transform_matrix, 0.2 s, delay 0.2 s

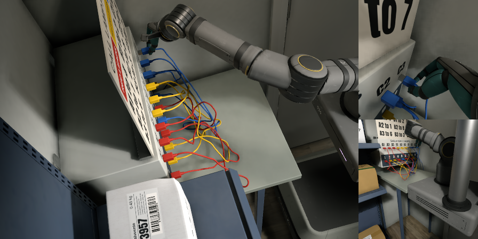R 615 -286 1102, 44 1 -90, 4 -100 1, 5, tips 13 27 105, 13 51 105, 6 37 54. Base. Camera 565 491 1883, 2 -54 -84, -96 22 -17
matrix: 0.897 0.042 0.440 0.615 0.043 -0.999 0.007 -0.286 0.439 0.013 -0.898 1.102; gripper: 0.005; thumb: 0.013 0.027 0.105; index: 0.013 0.051 0.105; middle: 0.006 0.037 0.054
base: 0.000 0.000 0.000

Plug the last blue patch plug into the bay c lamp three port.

matrix: 0.897 0.042 0.440 0.600 0.043 -0.999 0.007 -0.286 0.440 0.013 -0.898 1.102; gripper: 0.000; thumb: 0.013 0.033 0.103; index: 0.014 0.045 0.103; middle: 0.006 0.037 0.053
